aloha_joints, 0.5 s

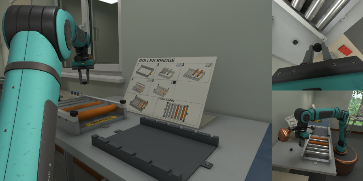R joints -31 24 65 -1 86 -4, 795 436 136, 7 2 -100, -57 82 -2, 25. Camera 14 -207 248, 91 39 -16, 39 -92 -1
[-0.541, 0.423, 1.135, -0.018, 1.503, -0.068, 0.23]

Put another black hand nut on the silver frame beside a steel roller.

[-0.565, 0.459, 1.133, -0.006, 1.544, 0.002, 0.00]
